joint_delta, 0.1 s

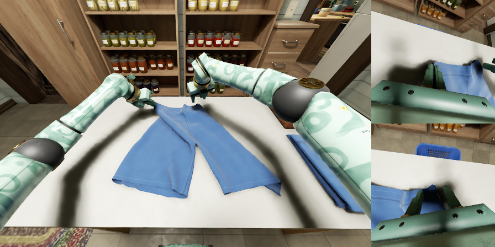R joints 104 5 -96 48 -127 81 5, 735 -67 67, 42 -1 -91, 30 -94 15, 50. L joints 73 29 -48 73 85 -77 -136, 719 166 44, 49 -41 -77, -22 -91 34, 3. Torso joints 218. Base. Head 0 46. Camera 201 0 432, 70 0 -72, 0 -100 0

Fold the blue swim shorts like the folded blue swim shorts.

R491501510498507491502493 L500500500500500500500497 B500500500
